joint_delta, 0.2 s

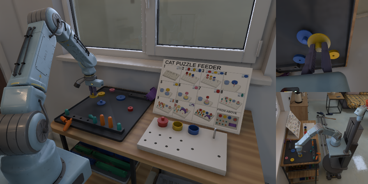R joints -29 45 -14 94 2 48 -4, 582 188 74, 1 0 -100, 0 100 0, 13. Torso joints 493. Base. Camera -156 -474 532, 81 39 -44, 42 -91 -3

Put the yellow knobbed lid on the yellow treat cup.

R544461502546493492460487 B500500500
